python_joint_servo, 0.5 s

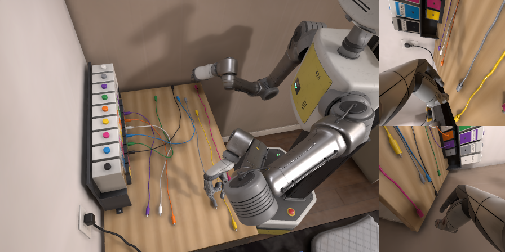R joints 4 12 -21 128 -28 -91 -12, 515 -315 83, 16 -65 -74, 97 24 0, 11, tips 15 31 134, 16 70 136, 7 47 80, -11 44 71. L joints 76 54 -121 141 37 -116 114, 434 329 66, -18 69 -70, -97 -25 0, 11, tips 15 -31 134, 17 -70 135, 7 -47 80, -11 -43 71. Torso joints 645. Base. Camera 568 691 966, -2 -61 -79, -100 -3 4
right.servo_j([0.072, 0.213, -0.369, 2.226, -0.493, -1.581, -0.209])
right.gripper.move(0.011)
right.move_thumb(0.015, 0.031, 0.134)
right.move_index(0.016, 0.070, 0.136)
right.move_middle(0.007, 0.047, 0.080)
right.move_ring(-0.011, 0.044, 0.071)
left.servo_j([1.326, 0.941, -2.116, 2.458, 0.646, -2.016, 1.989])
left.gripper.move(0.011)
left.move_thumb(0.015, -0.031, 0.134)
left.move_index(0.017, -0.070, 0.135)
left.move_middle(0.007, -0.047, 0.080)
left.move_ring(-0.011, -0.043, 0.071)
torso.move(0.645)
base.move(0.000, 0.000, 0.000)

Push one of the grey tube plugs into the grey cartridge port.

right.servo_j([0.074, 0.213, -0.368, 2.229, -0.492, -1.585, -0.211])
right.move_index(0.016, 0.071, 0.136)
left.servo_j([1.360, 0.688, -2.288, 2.266, 0.811, -2.006, 2.083])
left.move_thumb(0.015, -0.031, 0.135)
left.move_index(0.016, -0.070, 0.135)
torso.move(0.644)
